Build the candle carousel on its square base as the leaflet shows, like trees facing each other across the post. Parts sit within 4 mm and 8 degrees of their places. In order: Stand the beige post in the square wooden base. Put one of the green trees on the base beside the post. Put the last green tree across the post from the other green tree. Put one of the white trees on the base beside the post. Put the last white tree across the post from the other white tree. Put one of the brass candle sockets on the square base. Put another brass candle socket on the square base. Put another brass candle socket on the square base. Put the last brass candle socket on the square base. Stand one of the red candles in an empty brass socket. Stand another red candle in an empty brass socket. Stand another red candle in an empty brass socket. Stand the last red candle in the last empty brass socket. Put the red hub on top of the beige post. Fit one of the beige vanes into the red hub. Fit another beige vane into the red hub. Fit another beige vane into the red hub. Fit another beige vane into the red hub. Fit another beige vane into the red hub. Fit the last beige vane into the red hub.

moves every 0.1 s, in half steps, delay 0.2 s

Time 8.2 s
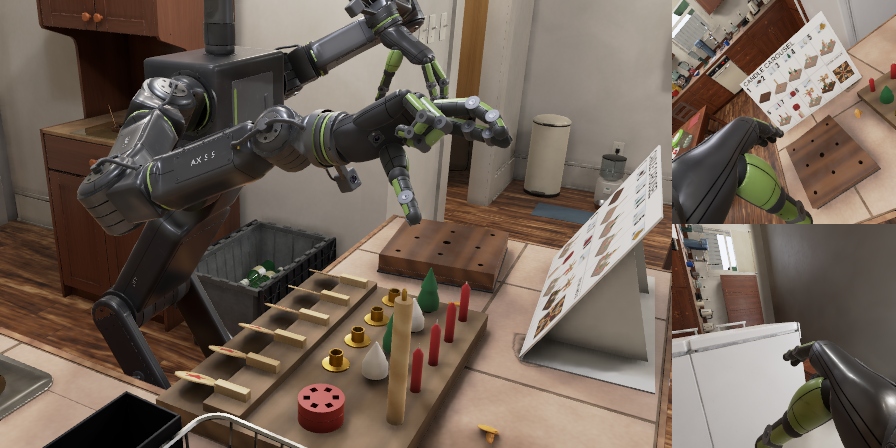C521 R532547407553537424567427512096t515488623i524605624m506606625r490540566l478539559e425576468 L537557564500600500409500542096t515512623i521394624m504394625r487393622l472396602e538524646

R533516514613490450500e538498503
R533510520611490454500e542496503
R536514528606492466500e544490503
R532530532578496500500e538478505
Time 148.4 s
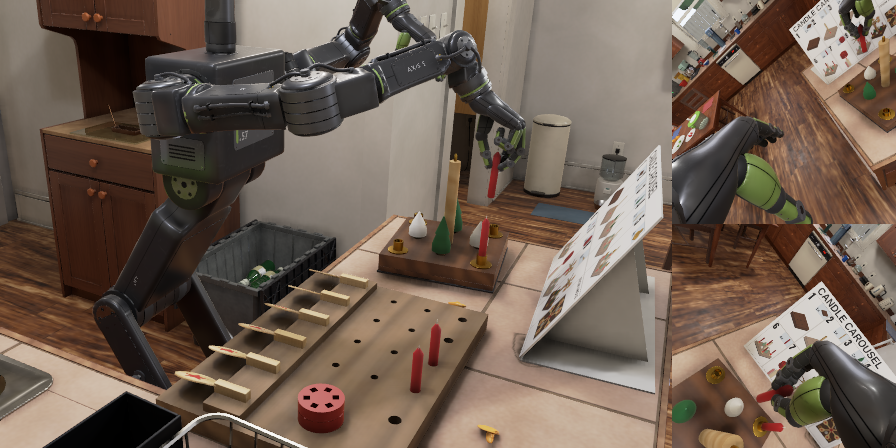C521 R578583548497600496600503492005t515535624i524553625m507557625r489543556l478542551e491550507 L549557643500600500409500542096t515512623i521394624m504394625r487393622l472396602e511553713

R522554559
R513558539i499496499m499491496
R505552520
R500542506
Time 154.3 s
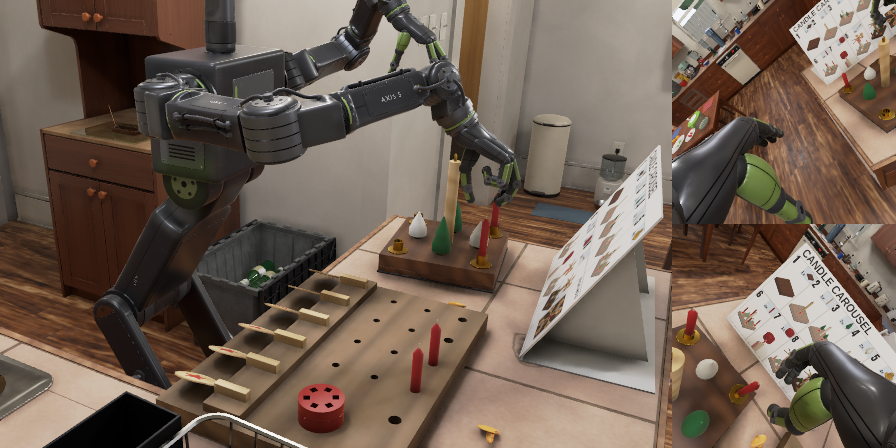C521 R567592520499600497600501492034t515522624i524571626m507571625r490540566l479539559e476556488 L549557643500600500409500542096t515512623i521394624m504394625r487393622l472396602e511553713

R453510399502500500500e441514464
R453510401e440516468
R453508399e440512472
R451514399e448512480
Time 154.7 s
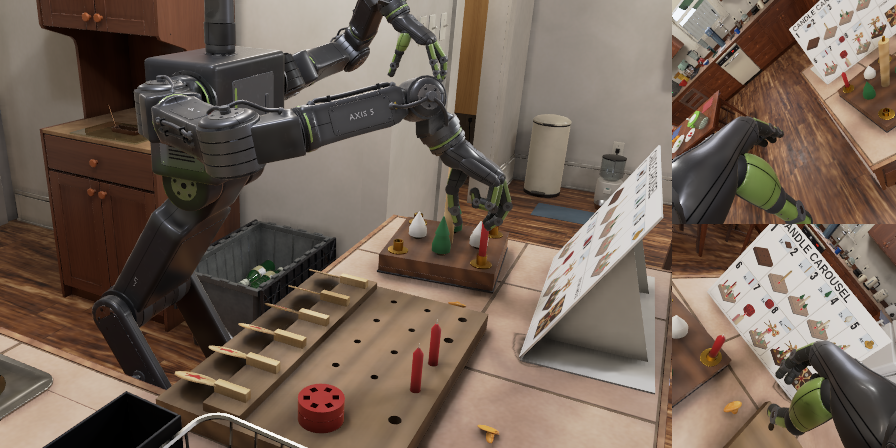C521 R558595498499600498600501492034t515522624i524571626m507571625r490540566l479539559e462559477 L549557643500600500409500542096t515512623i521394624m504394625r487393622l472396602e511554713

R453514399502500500500e451512481
R453516401e455510485
R453518401500500498500
R455524407
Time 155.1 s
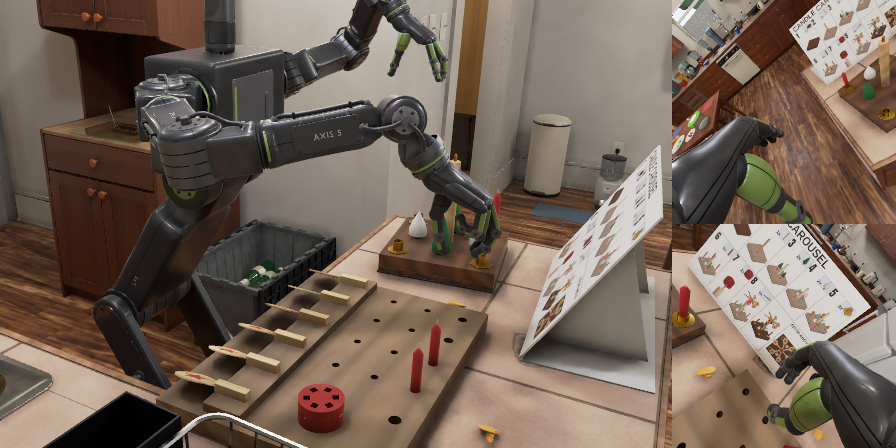C521 R548598475499600499600501492034t515522624i524571626m507571625r490540566l479539559e450562472 L549557643500600500409500542096t515512623i521394624m504394625r487393622l472396602e511554713

R460530417
R469532436502502500500
R479532461
R489522481
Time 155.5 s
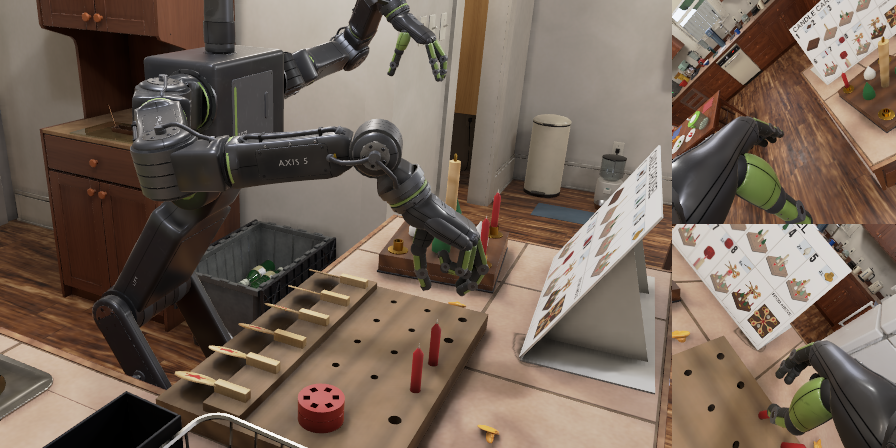C521 R540603455500600499600500492034t515522624i524571626m507571625r490540566l479539559e442565470 L549557642500600500409500542096t515512623i521394624m504394625r487393622l472396602e511553713

hold
R498500500
R498498502
hold
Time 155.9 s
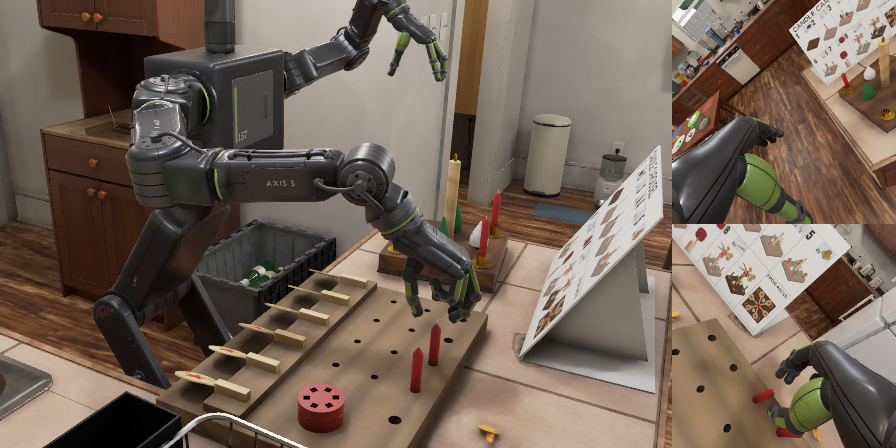C521 R537608449500600501600500492034t515522624i524571626m507571625r490540566l479539559e441567469 L549557642500600500409500542096t515512623i521394624m504394625r487393622l472396602e511553713

hold
hold
R500498504
hold
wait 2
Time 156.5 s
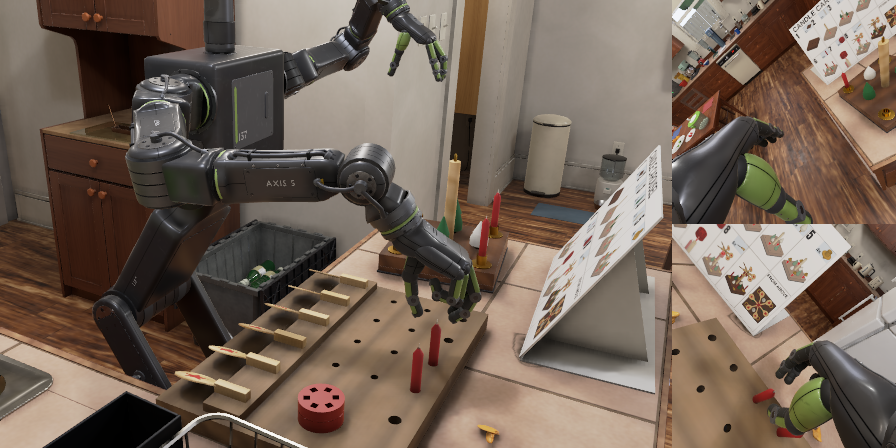C521 R537608449500600500600500491034t515522624i524571626m507571625r490540566l479539559e441567469 L549557642500600500409500542096t515512623i521394624m504394625r487393622l472396602e511553713

R498510500t500505500i500494500m500495500
R498524500
R498536500i500494500m500495500
R498540500t500504500i500494500m500495500
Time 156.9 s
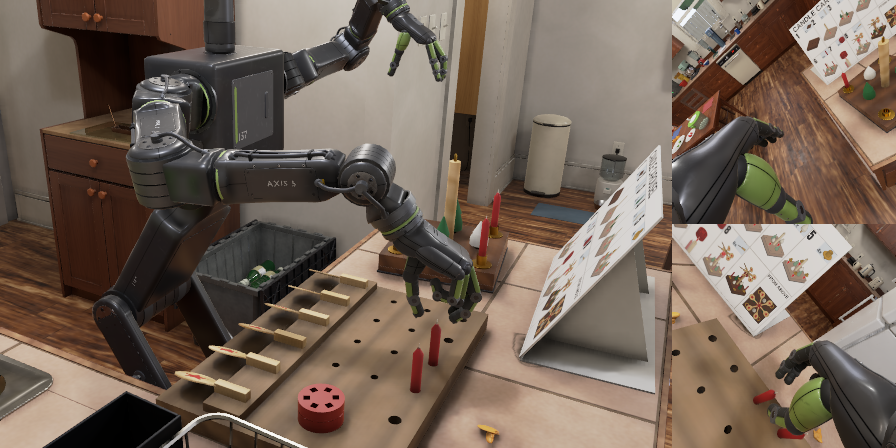C521 R537609449500600500600500492031t515524624i524570626m507570625r490540566l479539559e441567469 L549557642500600500409500542096t515512623i521394624m504394625r487393622l472396602e511553713

R498534500t500504500i500494500m500495500
R498524502t500504500i500494500m500495500
R498510502t500504500i500494500m500495500
Rt500504500i500494500m500495500
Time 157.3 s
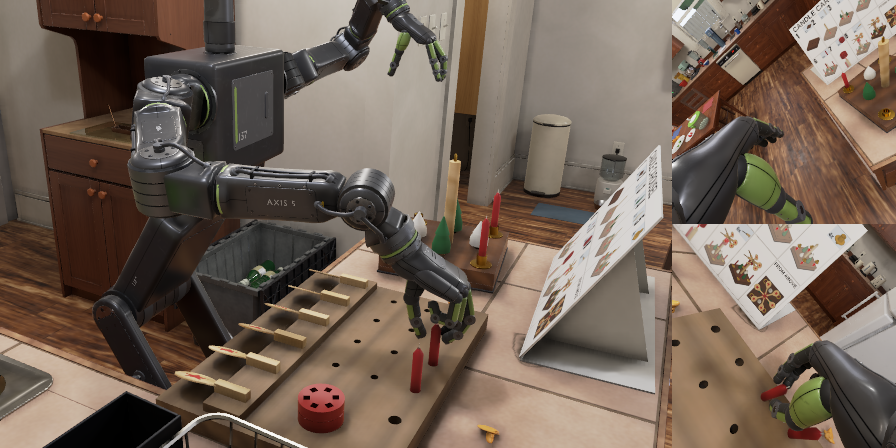C521 R537618449499600501600501492018t515529624i524561626m507563625r490540566l479539559e441571470 L549557642500600500409500542096t515512623i521394624m504394625r487393622l472396602e511553713

R498498500t500504500i500494500m500494500
Rt500502500i500494499m500494499
Rt500504499i499497499m499498499
Rt501510497i498497498m499497498r500501498l500500498
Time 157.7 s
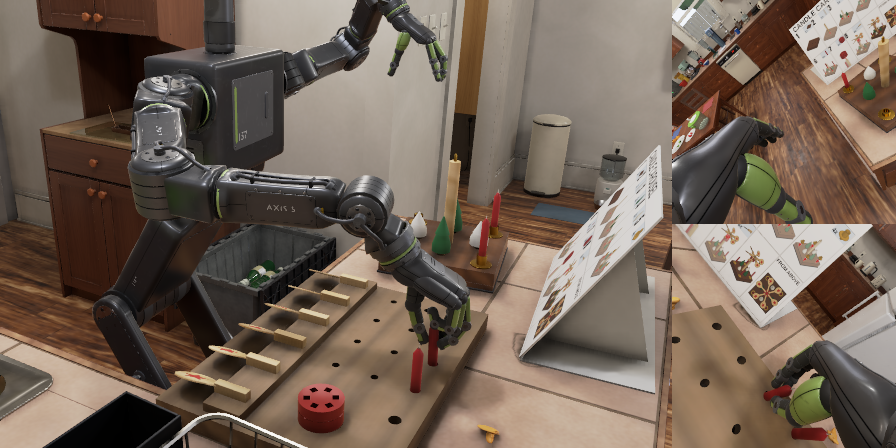C521 R537619449500600500600500492008t515533625i524555626m507557626r490540566l479539559e441571470 L549557642500600500409500542096t515512623i521394624m504394625r487393622l472396602e511553713

Rt501516495i498496498m499495497r500500497
Rt501512496r500500497l501500497
Rt501508497m500495497r500500497
Rr500500497l501501498
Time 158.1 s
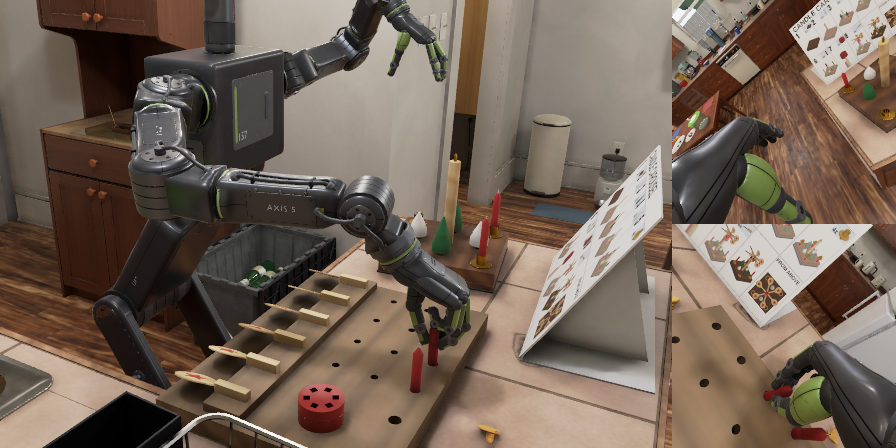C521 R538619449500600500600500492005t515535624i524554626m506557626r490540564l479539558e441571470 L549557642500600500409500542096t515512623i521394624m504394625r487393622l472396602e511553713

Ri499496498r500500497l500500498
Rm500496498r500500497l500500498
R498496500
R498486500t500509498r500501497l500501498
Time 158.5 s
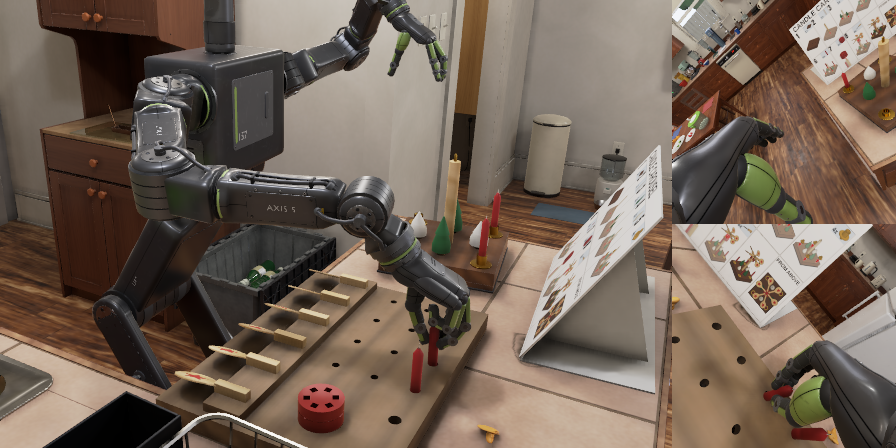C521 R538619449500600500600500492005t515534624i524553625m506556625r490540561l479540555e441571470 L549557642500600500409500542096t515512623i521394624m504394625r487393622l472396602e511553713

R498476502
R498470502e502482498
R498468502r500501499l500501499
R498466504
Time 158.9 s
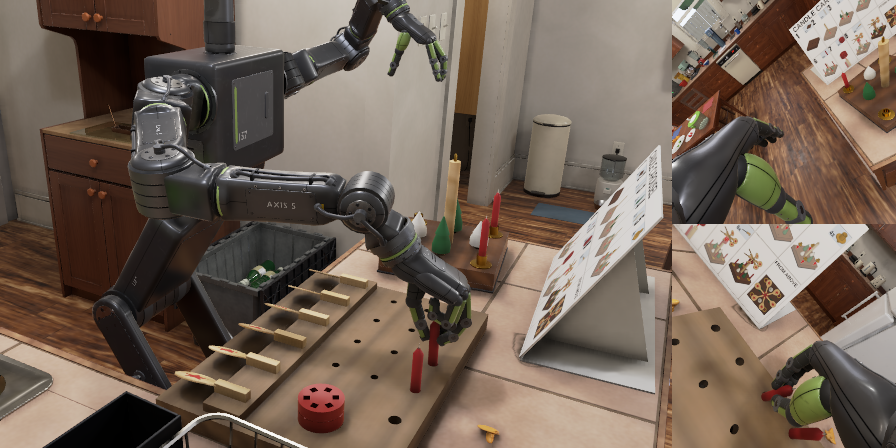C521 R538618449500600501600500492006t515535624i524553625m506557625r490540558l479540553e441571470 L549557642500600500409500542096t515512623i521394624m504394625r487393622l472396602e511553713

R499464510
R498460528m500495498r499501499
R498460550
R497462572498498500500
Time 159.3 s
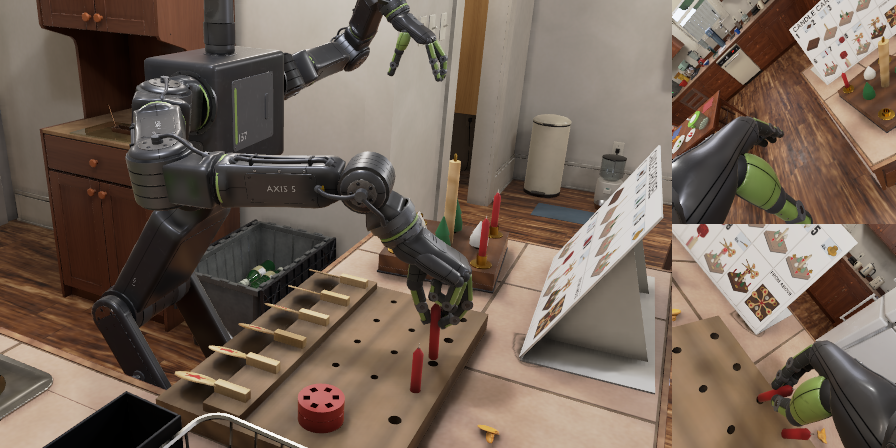C521 R537610450500600500600500492005t515535624i524553625m506557625r490541557l478542552e441567469 L549557642500600500409500542096t515512623i521394624m504394625r487393622l472396602e511554712

R496464590t501510497r500501500l500500499
R497470600500500502500t501511496i499495498m499493497
R499474602t501513496i499494498
R499478602500500502500t501512496e512484501
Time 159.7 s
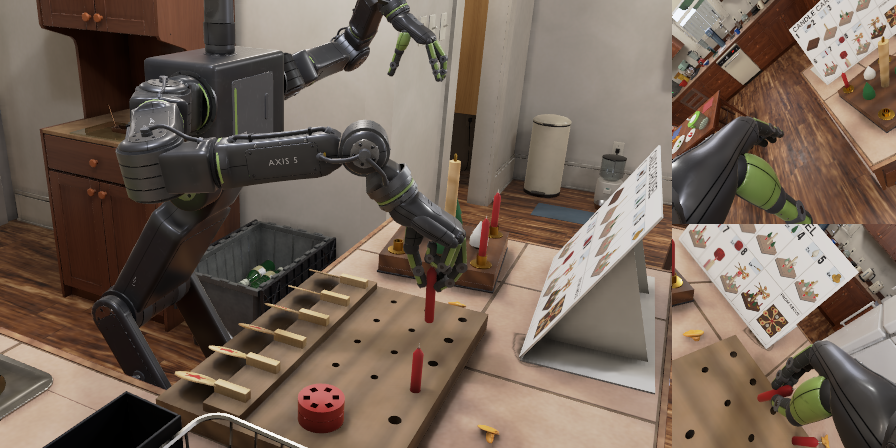C521 R537602465500600499600500492005t515535624i524553625m506557625r490542556l478542551e438565469 L549557642500600500409500542096t515512623i521394624m504394625r487393622l472396602e511554712

R499480604498500502500
R497482604m500492496
R497486604
R497486604
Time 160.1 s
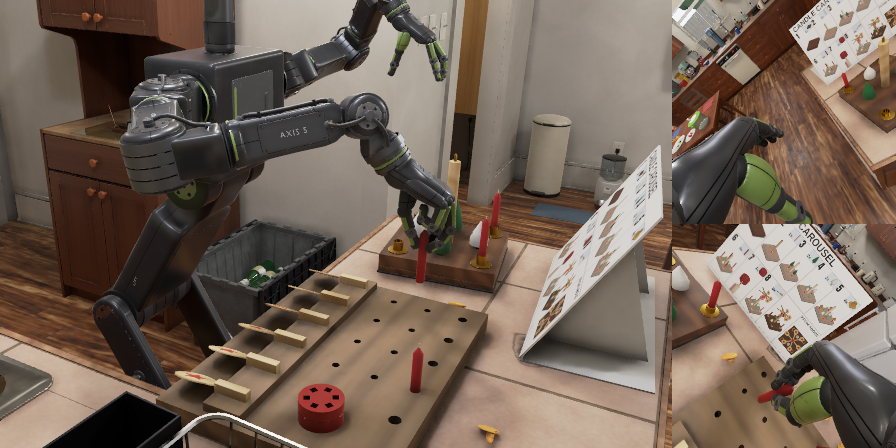C521 R536598487499600498600501492004t515536624i524552625m506557625r490543556l478542551e440562469 L549557642500600500409500542096t515512623i521394624m504394625r487393622l472396602e511553713

R497488604500500502500
R497490604
R497494604498500502500e562484524
R497498602e564484528
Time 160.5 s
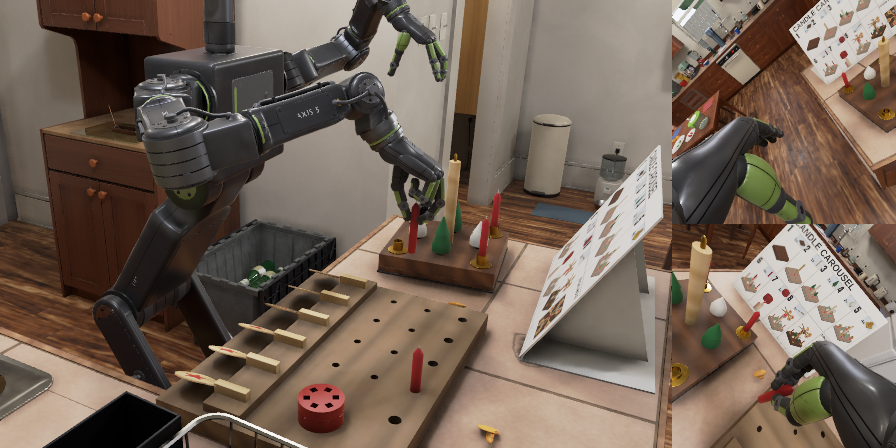C521 R535595510498600498600502491004t515536624i524552625m506557625r490543556l478542551e448560471 L549557643500600500409500542096t515512623i521394624m504394625r487393622l472396602e511553713

R497504598500498502500e562492530
R496514583e554496530
R494520563e544504527
R497522536500500500500
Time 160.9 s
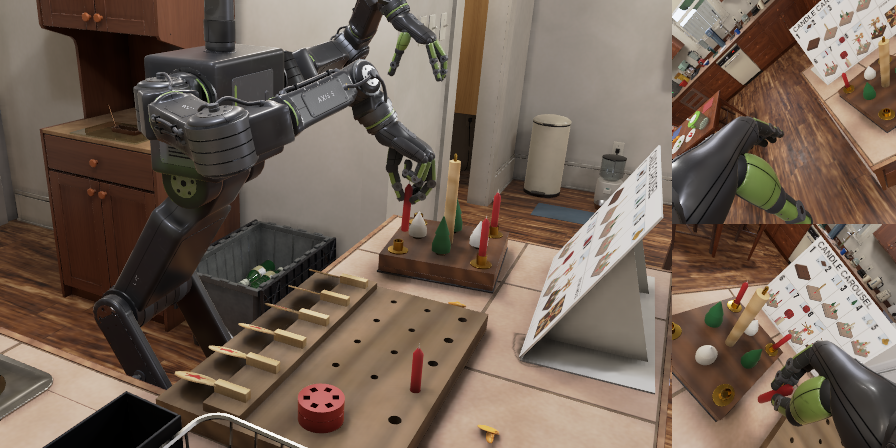C521 R535595532497600497600503492004t515536624i524552625m506557625r490543556l478542551e462558477 L549557643500600500409500542096t515512623i521394624m504394625r487393622l472396602e511553713

R497524516
R496518504
hold
hold
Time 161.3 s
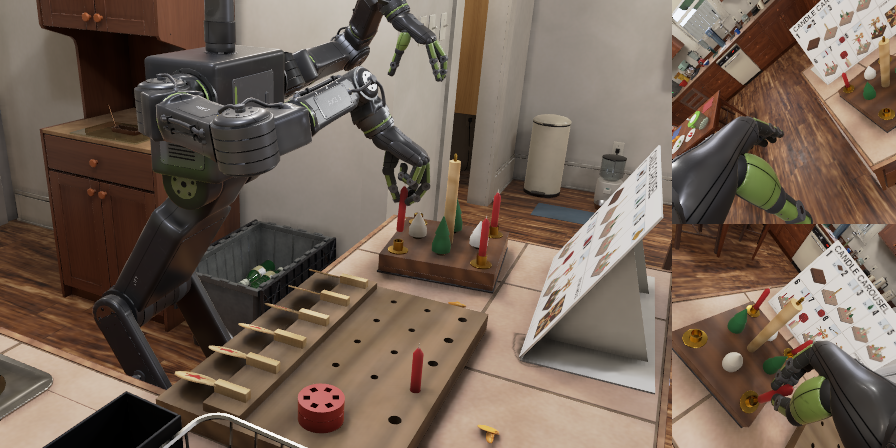C521 R534600542496600496600504492004t515536624i524552625m506557625r490543556l478542551e468559481 L549557643500600500409500542096t515512623i521394624m504394625r487393622l472396602e511553713

hold
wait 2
R498498496
hold
hold
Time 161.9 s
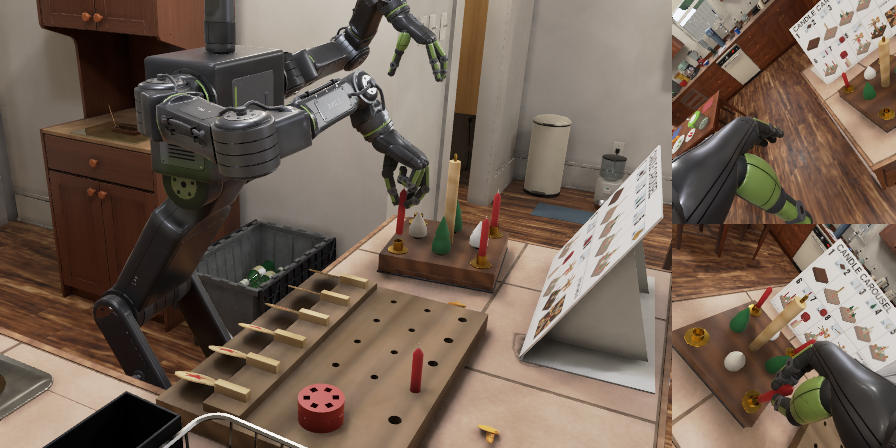C521 R534601542496600497600504492004t515536624i524552625m506557625r490543556l478542551e468560481 L549557643500600500409500542096t515512623i521394624m504394625r487393622l472396602e511553713

hold
R496504502
R496510504500500498500
R496512502
R496510500
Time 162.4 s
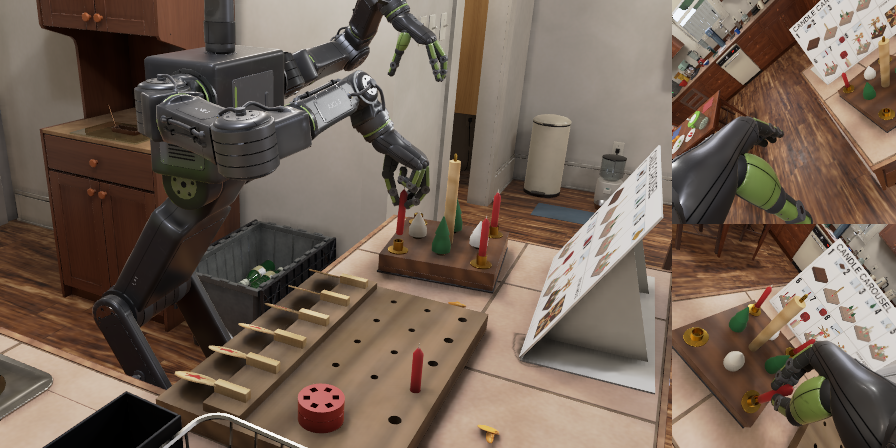C521 R534602542496600497600503492004t515536624i524552625m506557625r490543556l478542551e468560481 L549557643500600500409500542096t515512623i521394624m504394625r487393622l472396602e511553713

R498510498
R498510496
R498506496
R498504498
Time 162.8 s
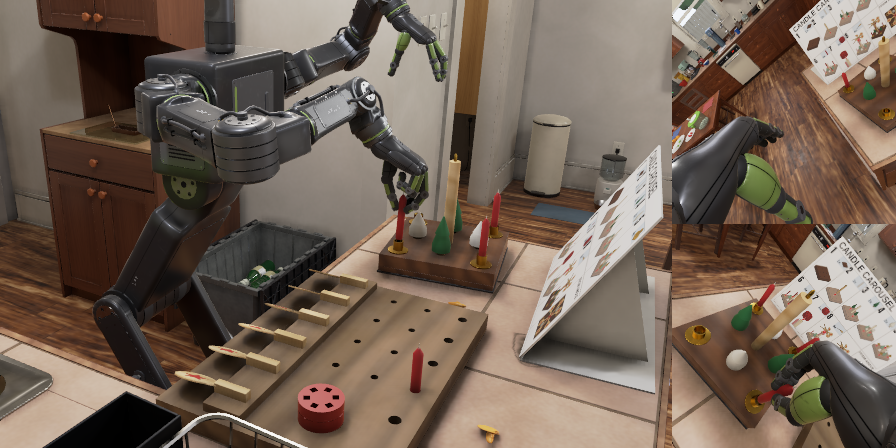C521 R534604542497600497600503492004t515536624i524552625m506557625r490543556l478542551e468562481 L549557643500600500409500542096t515512623i521394624m504394625r487393622l472396602e511553713

R496502500
Rt500511496i498496499
hold
hold
